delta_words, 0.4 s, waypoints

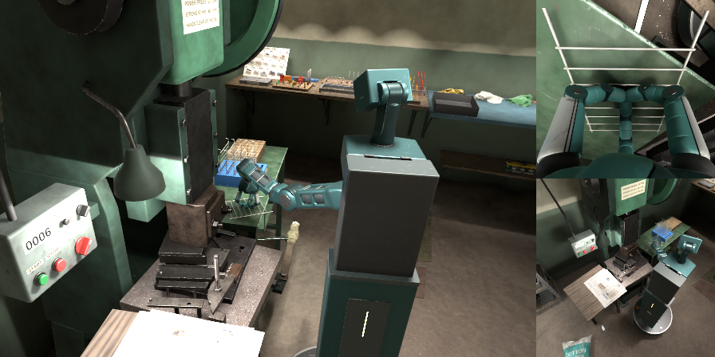R -65 948 1484, -3 100 -1, -20 -2 -98, 1, tips 0 -8 136, 7 4 137, -9 5 137. Base. Camera 1754, 1 47 88, 100 -3 0

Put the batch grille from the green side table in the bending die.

R up 22 close 1t500503498i495497496m505497497 B501500501
